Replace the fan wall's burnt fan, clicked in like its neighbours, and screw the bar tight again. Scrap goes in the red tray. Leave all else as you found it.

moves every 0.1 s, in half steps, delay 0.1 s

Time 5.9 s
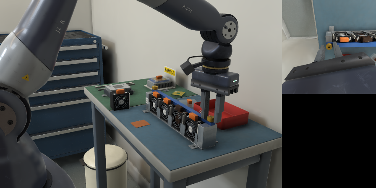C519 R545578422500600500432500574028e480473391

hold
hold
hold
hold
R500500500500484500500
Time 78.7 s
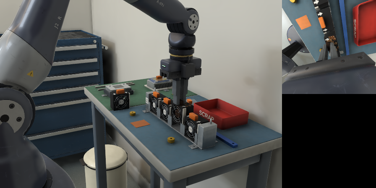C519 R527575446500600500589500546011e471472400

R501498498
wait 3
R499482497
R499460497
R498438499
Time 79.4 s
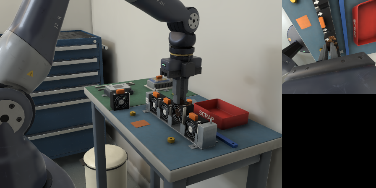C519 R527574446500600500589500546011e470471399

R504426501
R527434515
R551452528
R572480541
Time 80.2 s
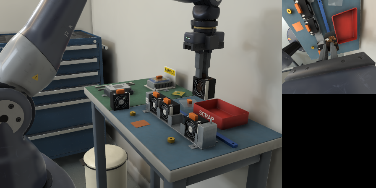C519 R546559457500600500589501546011e481480406

R555540530
R537532521
R523522513
R511510504
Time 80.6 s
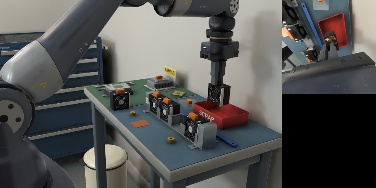C519 R558567464500600500589500545011e491494413

hold
R500496500
hold
R498498499
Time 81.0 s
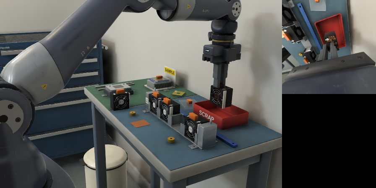C519 R560568465500600500589500545011e493496414

R499502497
R499520497
R499538497
R498546499
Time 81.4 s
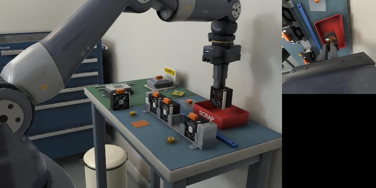C519 R560572465500600500589500545011e493497414

R498542499
R499530497
R499520497
hold
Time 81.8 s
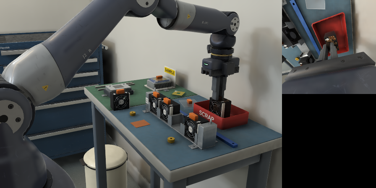C519 R560579465500600500589500545011e494499415

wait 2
R499500497
R501502498
R499498497
hold
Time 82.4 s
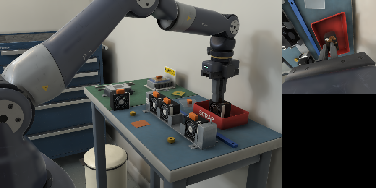C519 R560581465500600500589500545011e494499415

R498498499
hold
hold
hold
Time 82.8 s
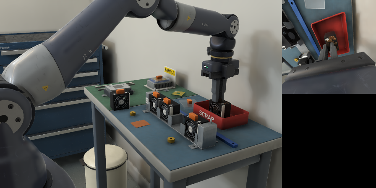C519 R560581465500600500589500545011e494499415

R501496498500500500515
hold
R499496497
hold
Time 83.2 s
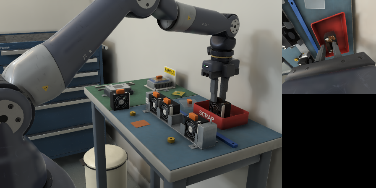C519 R560580465500600500589500545026e494499415

hold
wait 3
R498476499500498500500
R494454500500496500500
R470440506500484500500
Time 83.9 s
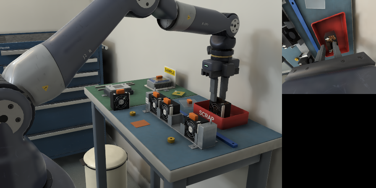C519 R560579465500600500589500546026e494499415

R443444514500470500504
R419464520500458500500
R407488524500450500500
R402500526500446500500
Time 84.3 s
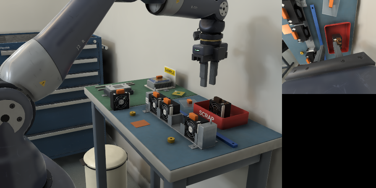C519 R546568469500600500575500567030e483487414

R400502526499444502500
R401502524499446502500
R403500525502446501500
R400500526502446501500
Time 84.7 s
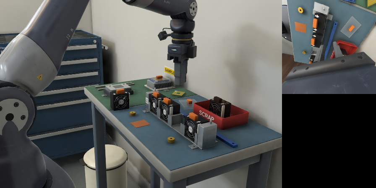C519 R528568475500600500546500589030e474481414

R402500526499446502500
R402502526499446502500
R403502525500446500500
R403500523500448500500
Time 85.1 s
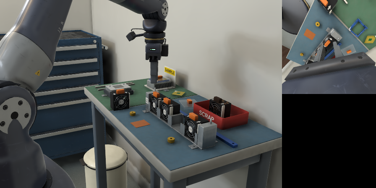C519 R506569481500600500507500600030e463476415

R410500521499452502500
R424500520501458503500
R438500517502466501500
R455500511500474500500
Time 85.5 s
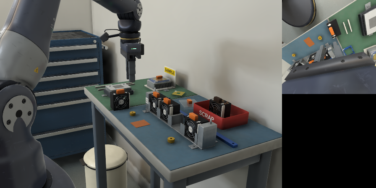C519 R485569487500600500467500594030e453473416

R470500506500484500500
R487498501499492502500
hold
R501498498502500501500
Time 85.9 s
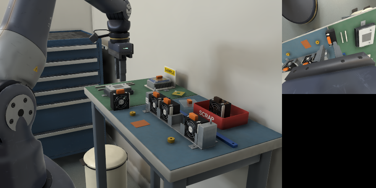C519 R480569489500600500457500590030e452473417

hold
hold
hold
hold
R498520499500502500496
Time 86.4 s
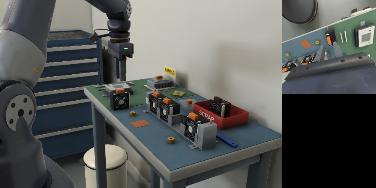C519 R480569489500600500457500590030e452473417

R494540498500504500500
R494548498
R496542499500502500500
R499532497
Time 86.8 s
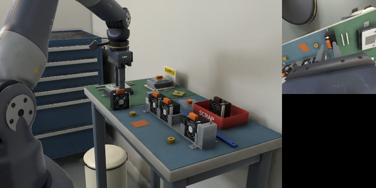C519 R479578489500600500459500591026e452475419

R499520497
hold
R501500498
R501498498500500500474
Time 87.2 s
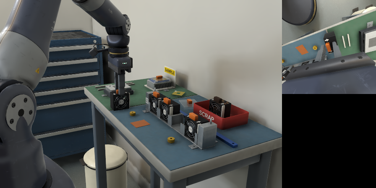C519 R478582489500600500459500591026e453477421

hold
hold
hold
hold
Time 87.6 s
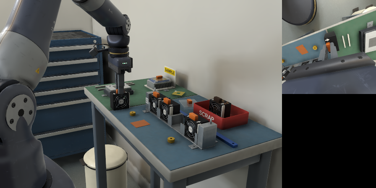C519 R479582489500600500459500591011e453477421

hold
hold
hold
R501496496
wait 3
R501476498
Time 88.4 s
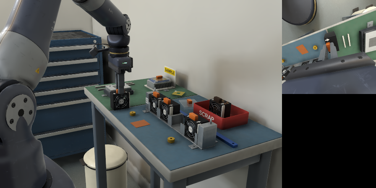C519 R479582489500600500459500591011e453477421

R501450498
R499424497
R502408494500502500500
R515406484500512500500
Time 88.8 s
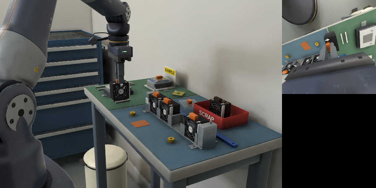C519 R479570489500600500459500591011e452474418

R530420471500528500500
R553454452500548500500
R571482437500564500500
R581498430500570500500
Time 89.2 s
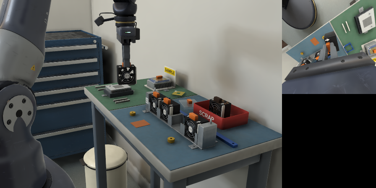C519 R487556481500600500485500599011e452469409

R579500430501570498500
R579498428501572498500
R579498428500572500500
R579500430500570500500
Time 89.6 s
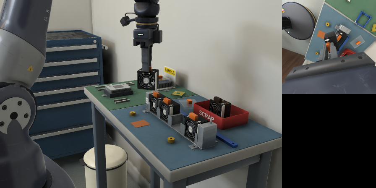C519 R505556466500600501538500592011e457467402

R581498430498572499500
R577498433499570497500
R571506437501564498500
R550524455500544500500
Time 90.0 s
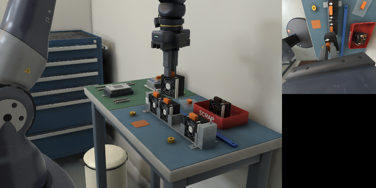C519 R524557450500600500583500556011e464467396

R526542476500524500500
R508542490498510499500
R501530496
R498514499
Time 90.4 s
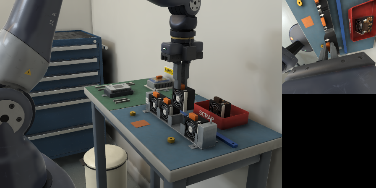C519 R527564446500600500589500546011e468469397

hold
hold
hold
R501514498
R501530498
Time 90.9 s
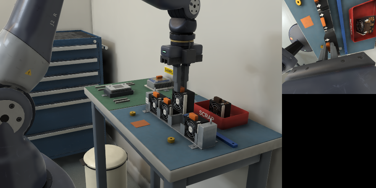C519 R527566446500600500589500546011e468470398

R501532498
R498522499
R498518499
R499514497
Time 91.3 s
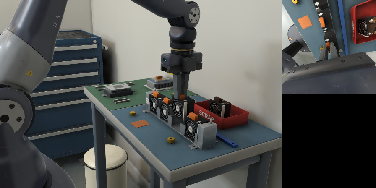C519 R527572446500600500589500546011e470471399

R501508498
hold
hold
R500492496
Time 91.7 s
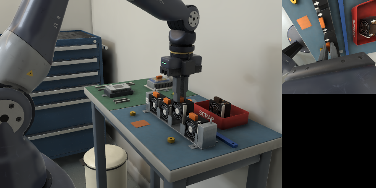C519 R527574447500600500589500546011e471471400

R499484497
hold
R499498502
R499506502
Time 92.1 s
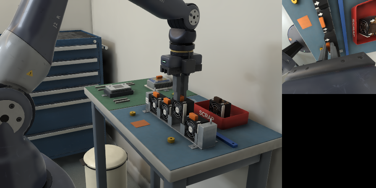C519 R527572446500600500589500546011e470471399

R498508499
R499506497
hold
hold
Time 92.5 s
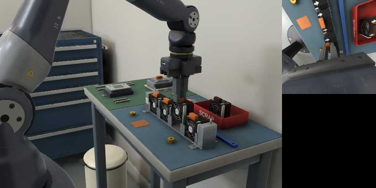C519 R527574447500600500589500546011e471471400

hold
R498514499
R498530499
R501532498
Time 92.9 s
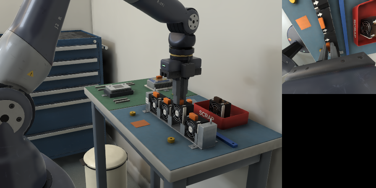C519 R527576447500600499589500546011e471472400

R501522498
R499518497
R498518499
R498524499
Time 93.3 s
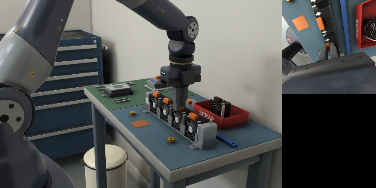C519 R527581447501600500589499546011e473473402

R498530499
hold
hold
R500520500
R500510500
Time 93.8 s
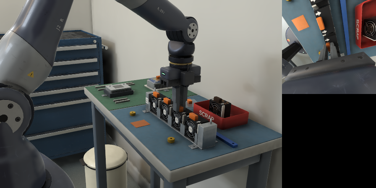C519 R527581447501600500589499546011e473473402

R500502500
R500494500
hold
hold
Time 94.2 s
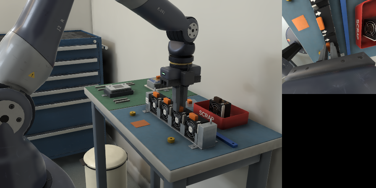C519 R527581447500600500589500546011e473473402

hold
R500496500500500500515
hold
R498498499
hold
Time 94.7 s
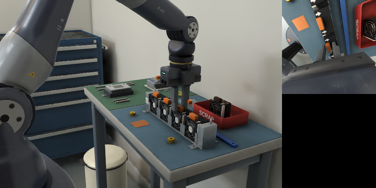C519 R527580447500600500589500546026e473473402

hold
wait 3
R501474498
R504450501
R525440514
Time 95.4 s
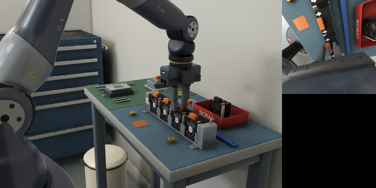C519 R527579447500600500589500546026e472473401

R549444530500500500520
R561462536
R559484536
R546496526
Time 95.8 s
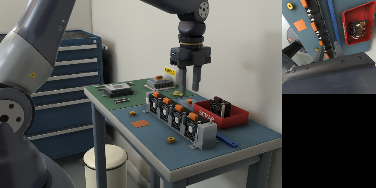C519 R536568452500600500589500546040e475475403

R530498516
R514498508
hold
hold
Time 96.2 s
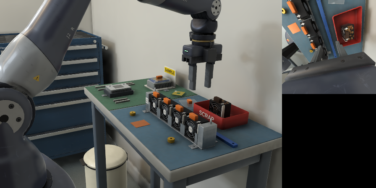C519 R543567457500600500589500546046e480480406

hold
hold
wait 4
R501516498500500500481
R501538496
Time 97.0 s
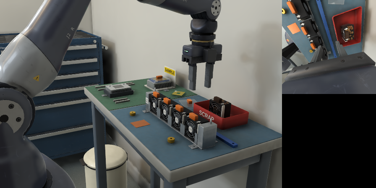C519 R543567457500600500589500546046e480480406

R502564494
R502578494
R500584494
R500576496
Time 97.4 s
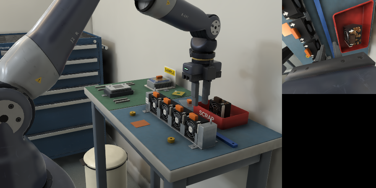C519 R544582456500600500589500546027e484484408

R499560497
R501542498
R499528497
R499518497
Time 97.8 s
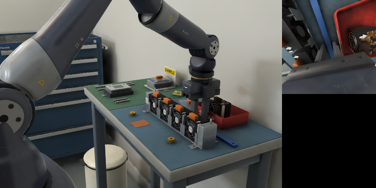C519 R544595456500600500589500546027e487489411

hold
hold
R500498500500498500481
hold
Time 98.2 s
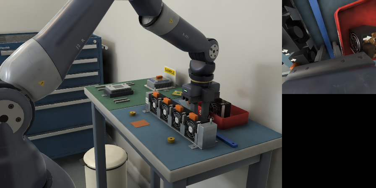C519 R544596456500600500589500546021e488490412

hold
R499498497
hold
hold
R499478497
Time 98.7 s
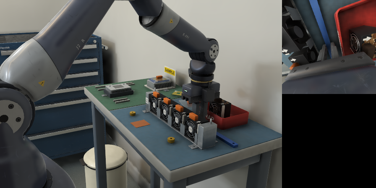C519 R544596456500600500589500546015e488490412

R499454497
R499428497
R498412499
R492404499
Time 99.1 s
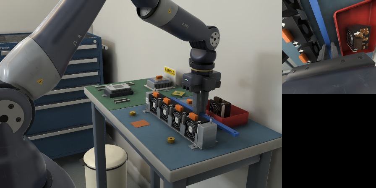C519 R544585455500600500589500546015e486486410

R481410499
R453438499500502500500
R432472499
R432500497
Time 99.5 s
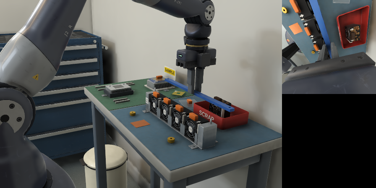C519 R535569456500600500589500546015e475476405

R449516498
R473524498
R489524500
R496514499
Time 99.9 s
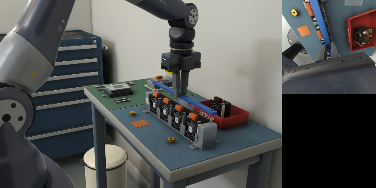C519 R528573456500600500589500546015e472474405

R499504497
hold
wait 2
R500502500
R500508500
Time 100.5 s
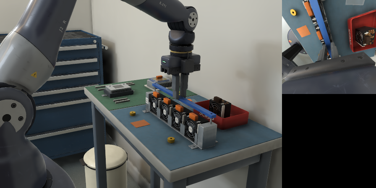C519 R528575456500600500589500546015e473475405

R499510497
R499510497
R499508497
R501508498
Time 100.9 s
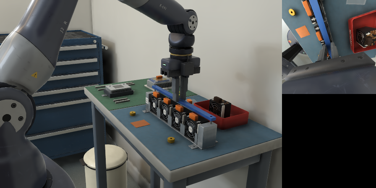C519 R528577456500600500589500546015e473475406

R501510498
R498510499
R499498497
hold
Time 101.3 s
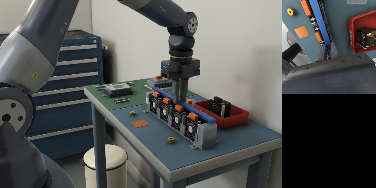C519 R528578456500600500589500546015e474476406

hold
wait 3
R498498499
R497498501
hold
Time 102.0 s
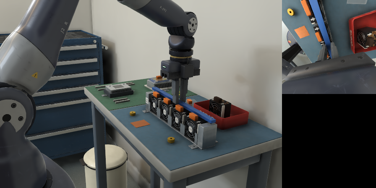C519 R528578456500600500589500546015e474476406

hold
R501500498
R501504498
R501508498
R499508497
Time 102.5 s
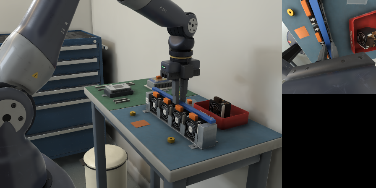C519 R528579456500600500589500546015e474476407

R499510497
R499510497
R499498497
hold
